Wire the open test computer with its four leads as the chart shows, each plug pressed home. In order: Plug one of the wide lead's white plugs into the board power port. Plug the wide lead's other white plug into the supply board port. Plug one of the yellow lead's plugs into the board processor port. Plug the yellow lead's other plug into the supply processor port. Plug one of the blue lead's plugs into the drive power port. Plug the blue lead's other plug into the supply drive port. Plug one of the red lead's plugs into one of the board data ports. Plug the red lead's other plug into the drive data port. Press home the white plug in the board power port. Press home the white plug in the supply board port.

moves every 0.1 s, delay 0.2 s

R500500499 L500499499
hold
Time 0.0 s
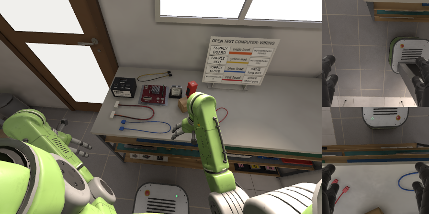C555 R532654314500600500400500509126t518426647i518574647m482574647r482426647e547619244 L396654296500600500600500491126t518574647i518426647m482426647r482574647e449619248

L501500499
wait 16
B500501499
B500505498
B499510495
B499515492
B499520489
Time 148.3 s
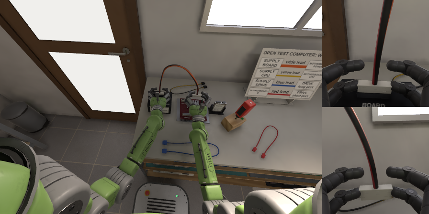C555 R551644375509482598600500490031t518477630i518523630m482532632r482469631e548650237 L497655392508509599600498492031t518523631i518476630m482468632r482531631e457645261

hold
hold
hold
hold
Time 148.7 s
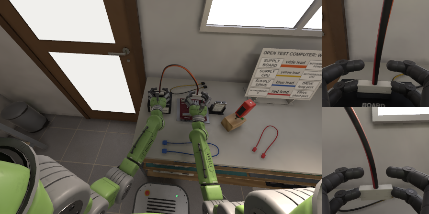C555 R551644375509482598600500490031t518477630i518523630m482532632r482469631e548650237 L497655392508509599600498492031t518523631i518476630m482468632r482531631e457645261

hold
hold
hold
hold
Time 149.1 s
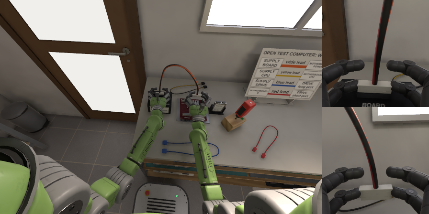C555 R551644375509482598600500490031t518477630i518523630m482532632r482469631e548650237 L497655392508509599600498492031t518523631i518476630m482468632r482531631e457645261

hold
hold
hold
hold
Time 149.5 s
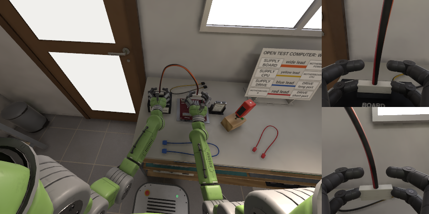C555 R551644375509482598600500490031t518477630i518523630m482532632r482469631e548650237 L497655392508509599600498492031t518523631i518476630m482468632r482531631e457645261

hold
hold
hold
hold
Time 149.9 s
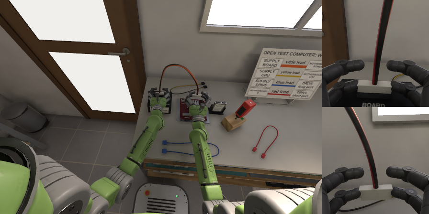C555 R551644375509482598600500490031t518477630i518523630m482532632r482469631e548650237 L497655392508509599600498492031t518523631i518476630m482468632r482531631e457645261

hold
hold
hold
hold
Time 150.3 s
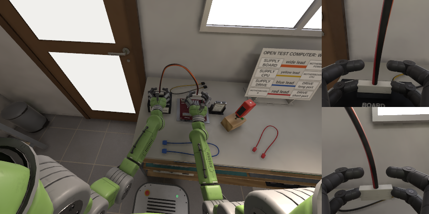C555 R551644375509482598600500490031t518477630i518523630m482532632r482469631e548650237 L497655392508509599600498492031t518523631i518476630m482468632r482531631e457645261

hold
hold
hold
hold
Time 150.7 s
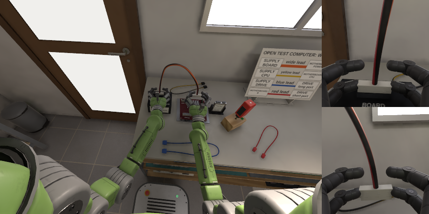C555 R551644375509482598600500490031t518477630i518523630m482532632r482469631e548650237 L497655392508509599600498492031t518523631i518476630m482468632r482531631e457645261

hold
hold
hold
hold
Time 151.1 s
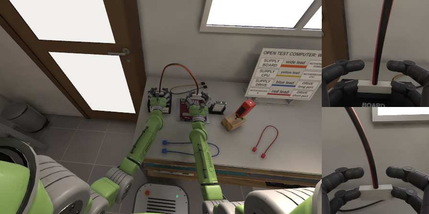C555 R551644375509482598600500490031t518477630i518523630m482532632r482469631e548650237 L497655392508509599600498492031t518523631i518476630m482468632r482531631e457645261

hold
hold
hold
hold
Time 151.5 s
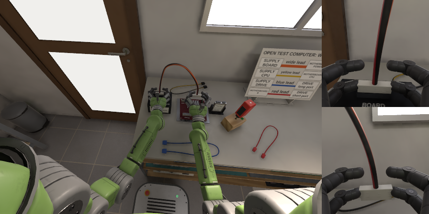C555 R551644375509482598600500490031t518477630i518523630m482532632r482469631e548650237 L497655392508509599600498492031t518523631i518476630m482468632r482531631e457645261

hold
hold
hold
hold
